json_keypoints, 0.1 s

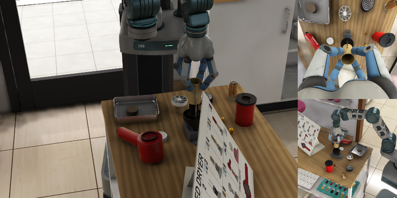R 635 161 193, 0 0 -100, 54 84 0, 36, tips 0 -26 157, 28 0 157, 0 29 158, -28 0 157. Base. Camera 1844 56 901, -84 -2 -53, -1 100 -3
{"arm": {"points": [634.8, 160.5, 312.9, 620.1, 137.1, 192.8, 650.5, 184.6, 193.0], "thumb": [0.0, -26.1, 157.0], "index": [27.9, 0.0, 156.8], "middle": [0.0, 29.3, 157.5], "ring": [-27.7, 0.0, 156.5]}, "base": [0.0, 0.0, 0.000]}

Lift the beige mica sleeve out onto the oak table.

{"arm": {"points": [635.5, 161.3, 353.8, 624.0, 143.5, 233.9, 646.6, 178.2, 233.7], "thumb": [0.0, -16.7, 152.7], "index": [13.6, 0.0, 150.5], "middle": [0.0, 13.2, 150.9], "ring": [-13.3, 0.0, 150.4]}}
